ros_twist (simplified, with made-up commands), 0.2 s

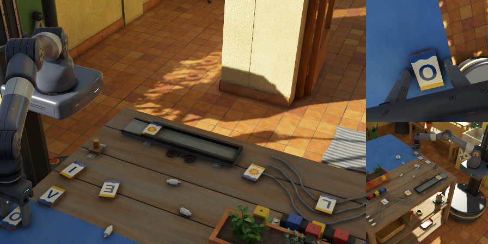R 397 -600 15, 0 -8 -100, -100 1 0, 65. Base. Camera 1228 -1261 962, -37 74 -56, 89 45 0

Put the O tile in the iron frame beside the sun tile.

twist: {linear: {x: 0.000, y: 0.000, z: 0.002}, angular: {x: 0.00, y: 0.00, z: 0.00}}
gripper: {position: 0.039}
cmd_vel: {linear: {x: 0.000, y: 0.000}, angular: {z: 0.00}}
